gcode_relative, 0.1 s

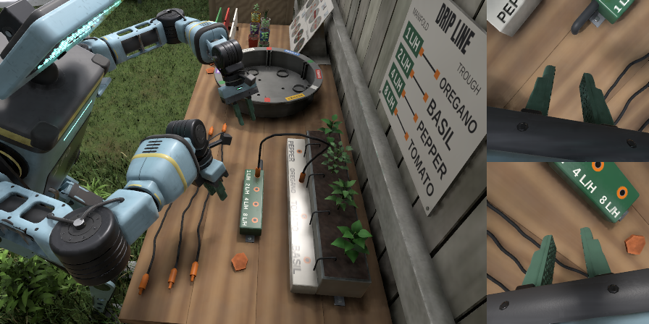R 530 -81 99, 30 1 -95, 79 -57 24, 30. L 591 201 135, 31 -28 -91, -86 -49 -15, 30. Base. Camera 626 -629 771, -4 71 -71, 100 7 2

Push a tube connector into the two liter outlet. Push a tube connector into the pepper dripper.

T1 G91 G1 X-4.4 Y-14.9 Z-0.8 A-4.7 B3.0 C2.8 S30.3
T2 G91 G1 X-9.7 Y7.4 Z-3.6 A5.7 B2.4 C-2.8 S30.4
